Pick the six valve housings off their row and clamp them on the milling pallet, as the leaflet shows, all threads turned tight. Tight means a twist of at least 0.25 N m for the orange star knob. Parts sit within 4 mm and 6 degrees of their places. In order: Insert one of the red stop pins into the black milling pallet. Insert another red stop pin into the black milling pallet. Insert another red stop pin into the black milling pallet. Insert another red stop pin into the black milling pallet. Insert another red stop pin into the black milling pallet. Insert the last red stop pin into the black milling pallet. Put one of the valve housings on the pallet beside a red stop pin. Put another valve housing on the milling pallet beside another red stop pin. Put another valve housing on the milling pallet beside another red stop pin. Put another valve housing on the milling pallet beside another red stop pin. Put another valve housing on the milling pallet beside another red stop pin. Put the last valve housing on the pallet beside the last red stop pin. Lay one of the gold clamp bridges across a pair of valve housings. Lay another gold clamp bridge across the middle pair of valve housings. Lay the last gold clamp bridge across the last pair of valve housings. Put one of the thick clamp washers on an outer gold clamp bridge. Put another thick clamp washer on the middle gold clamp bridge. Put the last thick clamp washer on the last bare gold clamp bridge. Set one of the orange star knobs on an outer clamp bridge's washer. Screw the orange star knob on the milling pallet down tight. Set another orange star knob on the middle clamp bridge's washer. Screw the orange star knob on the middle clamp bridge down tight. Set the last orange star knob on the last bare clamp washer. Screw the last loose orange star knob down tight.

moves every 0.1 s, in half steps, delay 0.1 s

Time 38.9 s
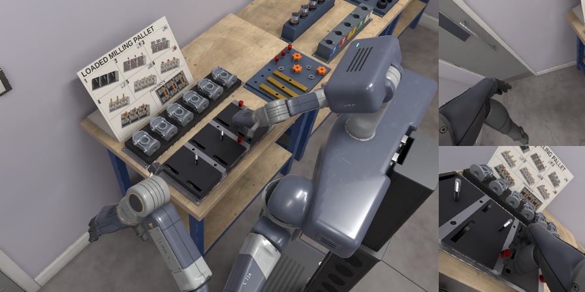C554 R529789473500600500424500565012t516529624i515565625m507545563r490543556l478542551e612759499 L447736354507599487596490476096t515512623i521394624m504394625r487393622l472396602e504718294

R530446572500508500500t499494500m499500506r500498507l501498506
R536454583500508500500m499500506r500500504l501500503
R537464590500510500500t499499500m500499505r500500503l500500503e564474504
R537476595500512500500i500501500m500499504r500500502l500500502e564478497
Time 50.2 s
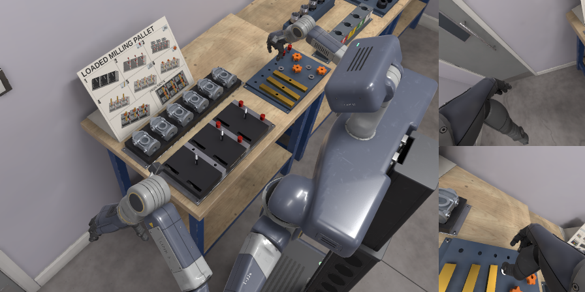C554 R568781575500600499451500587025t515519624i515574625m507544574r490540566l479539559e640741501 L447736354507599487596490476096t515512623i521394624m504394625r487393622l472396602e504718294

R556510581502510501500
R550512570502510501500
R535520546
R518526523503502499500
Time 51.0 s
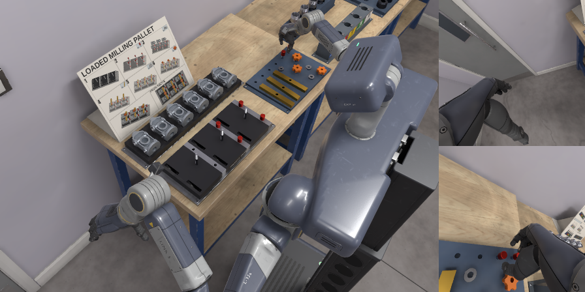C554 R582787594500600500457500591025t515519624i515574625m507544574r490540566l479539559e635740505 L447736354507599487596490476096t515512623i521394624m504394625r487393622l472396602e504718293

hold
R501510498t500504500i500496500
R499520497
R499528497t500504500i500496500e496506498
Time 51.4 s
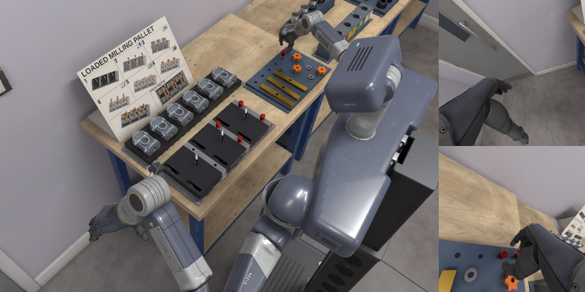C554 R582789594500600500458500591022t515521624i515572625m507544574r490540566l479539559e635740504 L447736354507599487596490476096t515512623i521394624m504394625r487393622l472396602e504718293

R501528498t500503500i500496500
R501522498500502500500t500503500i500496500
R502516496t500503500i500496500
Rt500503500i500496500
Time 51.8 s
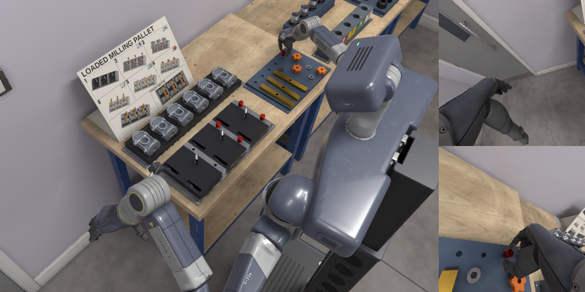C554 R581794594500600500458500591016t515525624i515568625m507544574r490540566l479539559e634742504 L447736354507599487596490476096t515512623i521394624m504394625r487393622l472396602e504718293

Rt500503500i500496500
Rt500503500i500496500
Rt500503500i500496500
Rt500504500i500495500
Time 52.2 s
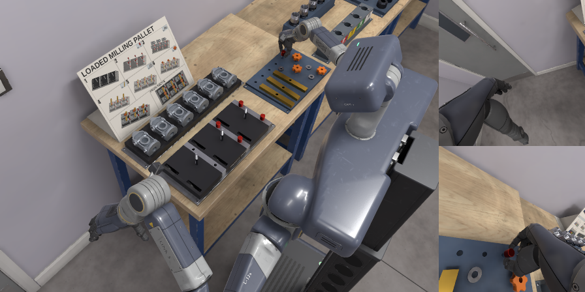C554 R581795593500600500458500591010t515528624i515563625m507544574r490540566l479539559e634743504 L447736354507599487596490476096t515512623i521394624m504394625r487393622l472396602e504718293

Ri501495500
Rt500501500i500499500
Rt500505499i501494498m500500499r500500499l500500499
R501496498t501511497i502489496m500500497r500500497l500500497
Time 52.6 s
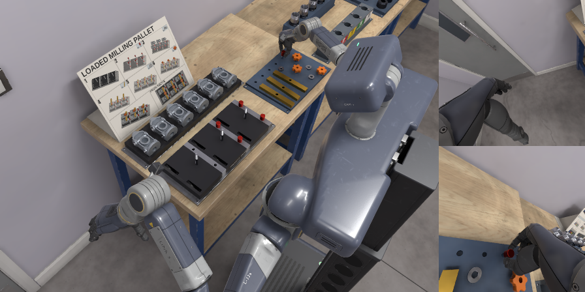C554 R581795593500600500458500591008t515529624i515561626m507544574r490540566l479539559e634743504 L447736354507599487596490476096t515512623i521394624m504394625r487393622l472396602e504718293

R501484498t501514496i502487495l501500497
R498466495m500500497r500500497
R490454474500498500500t502515496i502487496m500500497r500500497l501501498
R478450451500496500500m500500497l500500498
